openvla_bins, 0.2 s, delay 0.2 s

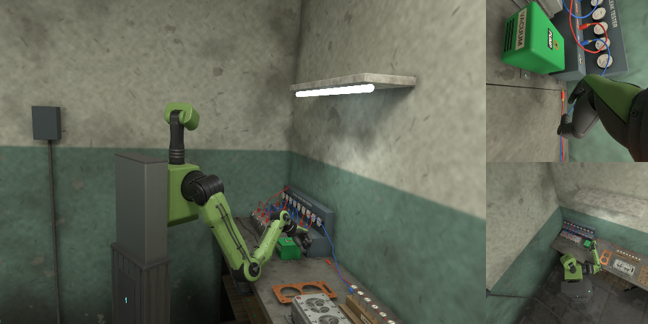R 299 412 1448, 48 86 -18, 51 -11 85, 14, tips 18 26 106, 17 68 107, 6 43 74, -10 40 66. Base. Camera 1513, 5 -99 -16

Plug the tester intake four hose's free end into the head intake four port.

155 137 99 125 159 135 38 128 128 128 128 128 128 128 128 128 128 128 128 128 128 128
